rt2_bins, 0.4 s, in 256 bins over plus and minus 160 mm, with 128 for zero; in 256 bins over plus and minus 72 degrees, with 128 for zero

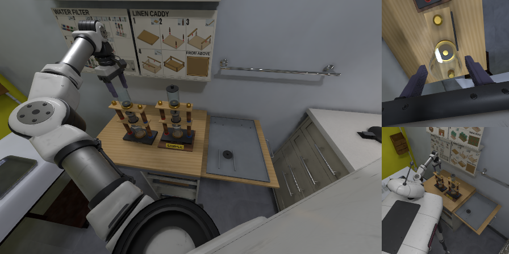R 869 91 351, 0 0 -100, -84 55 0, 72. Base. Head -21 47. Camera 244 -29 673, 64 -24 -73, -36 -93 0

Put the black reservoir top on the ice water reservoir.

0 108 112 147 128 128 126 98 128 128 128 128 128
